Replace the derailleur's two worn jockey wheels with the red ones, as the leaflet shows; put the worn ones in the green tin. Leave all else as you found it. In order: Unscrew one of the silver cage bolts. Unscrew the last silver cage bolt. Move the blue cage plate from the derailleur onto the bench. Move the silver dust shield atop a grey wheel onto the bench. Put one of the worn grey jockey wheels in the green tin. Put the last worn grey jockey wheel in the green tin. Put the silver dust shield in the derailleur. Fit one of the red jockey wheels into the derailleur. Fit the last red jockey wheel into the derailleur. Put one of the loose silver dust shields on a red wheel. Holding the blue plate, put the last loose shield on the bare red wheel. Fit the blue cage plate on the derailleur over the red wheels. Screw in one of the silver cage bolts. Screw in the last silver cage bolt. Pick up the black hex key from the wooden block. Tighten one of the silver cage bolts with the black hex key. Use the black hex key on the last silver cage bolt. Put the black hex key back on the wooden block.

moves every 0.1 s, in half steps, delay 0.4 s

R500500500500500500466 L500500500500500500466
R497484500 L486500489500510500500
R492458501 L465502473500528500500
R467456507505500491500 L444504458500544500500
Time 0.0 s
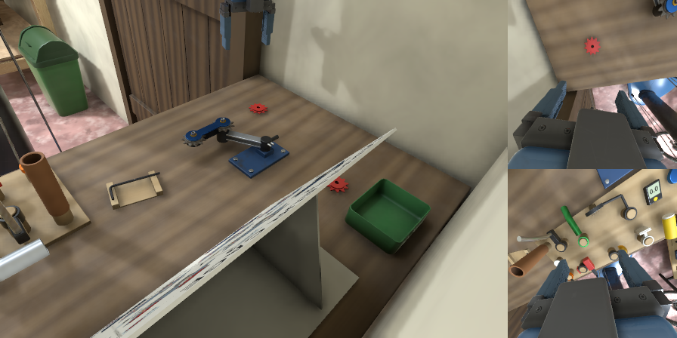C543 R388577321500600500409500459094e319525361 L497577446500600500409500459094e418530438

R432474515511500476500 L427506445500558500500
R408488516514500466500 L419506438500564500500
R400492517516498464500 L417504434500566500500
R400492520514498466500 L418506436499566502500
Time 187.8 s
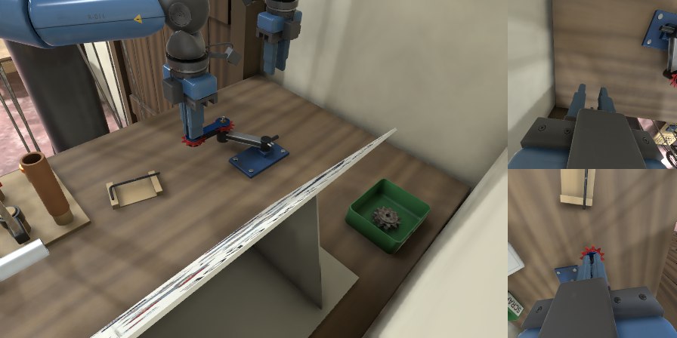C543 R473597380500600500447500585007e393541380 L515588435500600500427500432027e438544455

R498498503500408500500
R499498502500386500500
R500500500500384500500
R501500498500384500500
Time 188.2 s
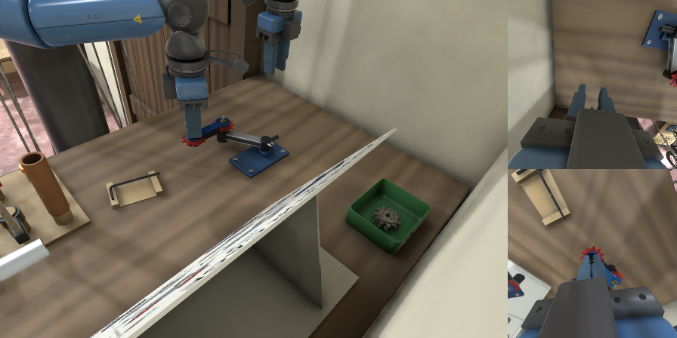C543 R473597380500600500462500593018e393541380 L515588435500600500427500432027e438544455

R501500498502384501500
R500500500502384501500
R499500502500384500500
R497500500500382500500
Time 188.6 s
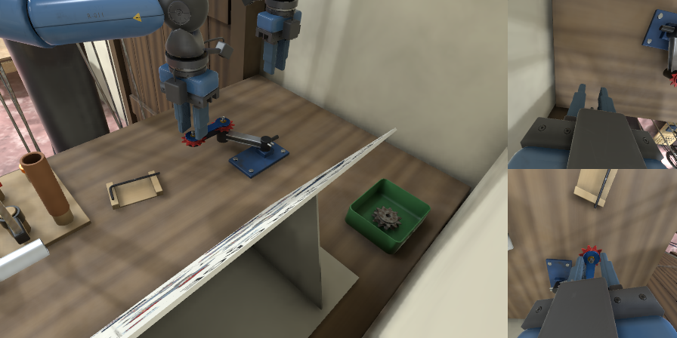C543 R473596380500600500405500530030e393541380 L515588435500600500427500432027e438544455

R498498499500382500500
R500498500501384498500
R500500500501384498500
R500500500500384500500
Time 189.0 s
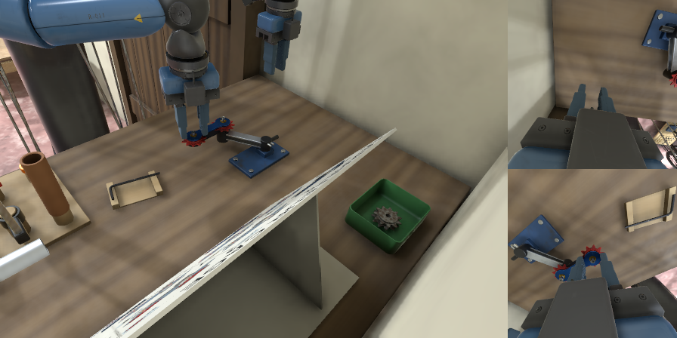C543 R473597380500600500417500444030e393541380 L515588435500600500427500432027e438544455

R500500500500384500500
R500500500500384500500
R500500500500384500500
R500498500500384500500
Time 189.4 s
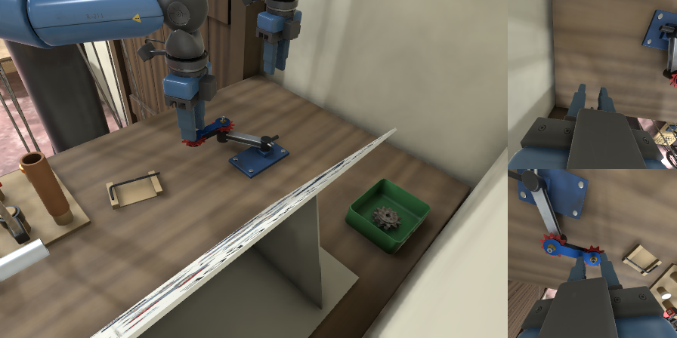C543 R473596380500600500492500400030e393541380 L515588435500600500427500432027e438544455

R500498500500384500500
R500500500500382500500
R500500500500382500500
R500500500501384498500
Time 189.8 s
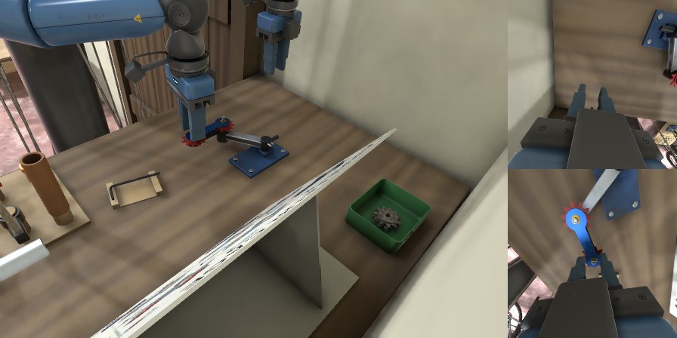C543 R473596380500600500573501431030e393541380 L515588435500600500427500432027e438544455

R500500500501384498500
R500500500500384500500
R500498500500384500470
R500498500501384498500
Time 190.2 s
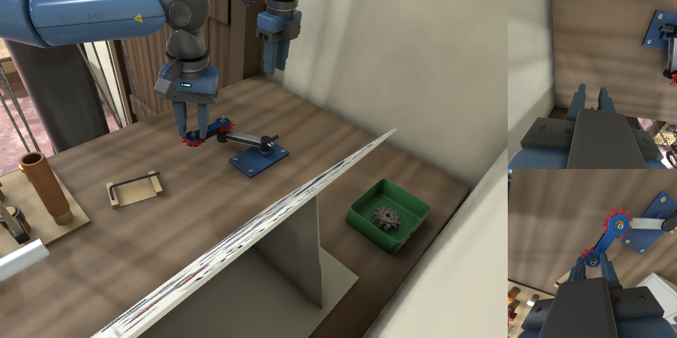C543 R473597380500600500599500515030e393541380 L515588435500600500427500432027e438544455

R500500500501392498500
R500500500500434500500
R500500500500478500500
hold
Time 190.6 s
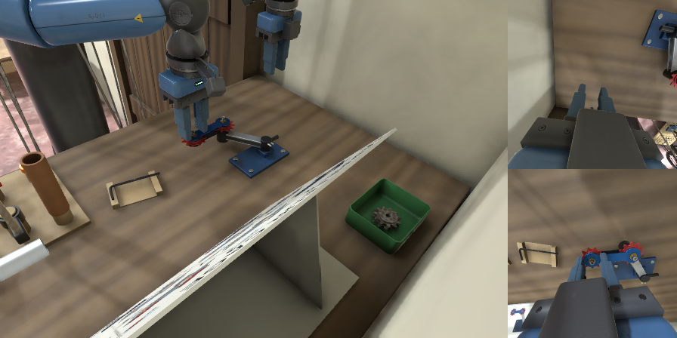C543 R473596380500600500550500586030e393541380 L515588435500600500427500432027e438544455

R500500503500500500500
hold
hold
R500500503500550500500
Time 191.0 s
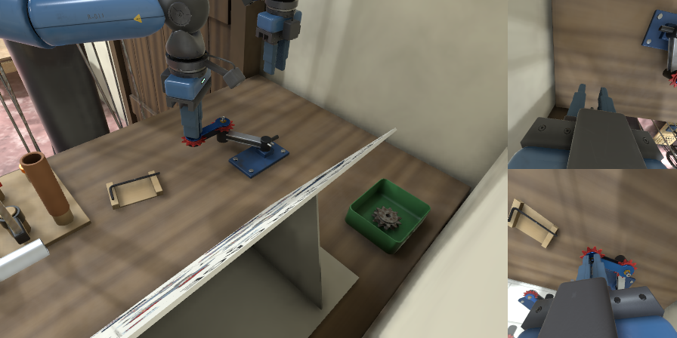C543 R473597380500600500523500597007e393541380 L515587435501600500427501432027e438544455

R500500503500600500500
R500500503500616500500
R500500503500618500500
R500500503500618500500
R500500503500616500500
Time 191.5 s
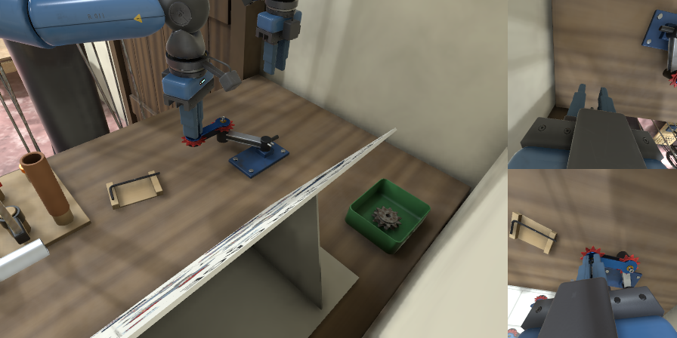C543 R473597380499600500556500583007e393541380 L515587435500600500427500432027e438544455

R500498503500618500500
R499498502500618500500
R499498502500618500500
R498498503500618500500
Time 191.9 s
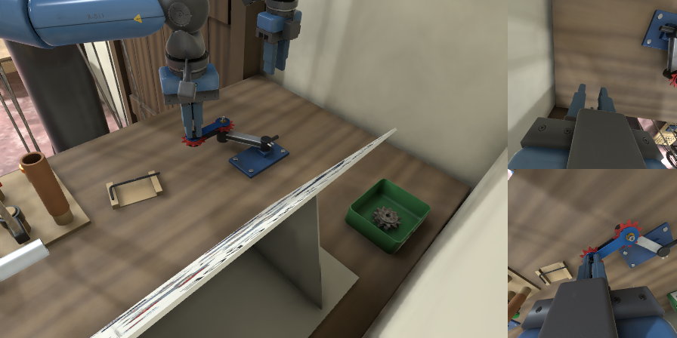C543 R473597380500600500600500509007e393541380 L515587435500600500427500432027e438544455

R498498503500616500500
R498498503500614500500
R498498503502616501500
R498498503502616501500
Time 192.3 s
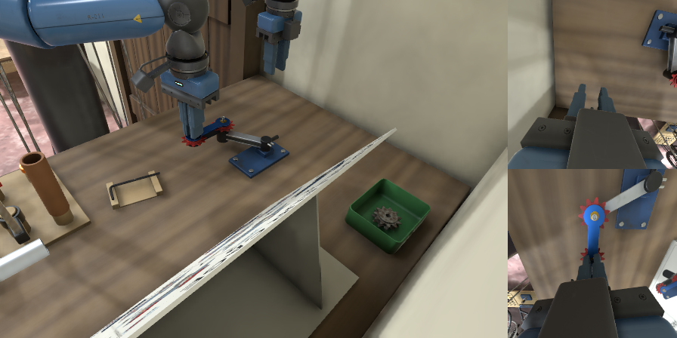C543 R473597380500600500568500427007e393541380 L515588435500600500427500432027e438544455

R498498503500616500500
R498498503500616500500
R498498503502616501500
R498498503502616501500
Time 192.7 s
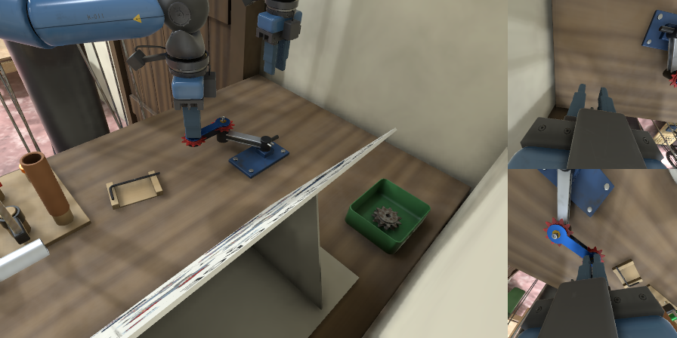C543 R473597380500600500486500401007e393541380 L515588435500600500427500432027e438544455

R499498504502616501500
R499498504500614500500
R499498504500616500500
R499498504500616500500
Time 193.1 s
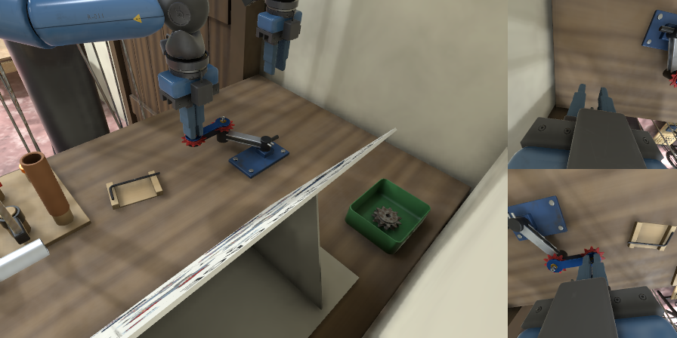C543 R473597380500600500414500449007e393541380 L515588435500600500427500432027e438544455

R499498504500616500500
R499498504500614500500
R499498504501616498500
R499498504501608498523
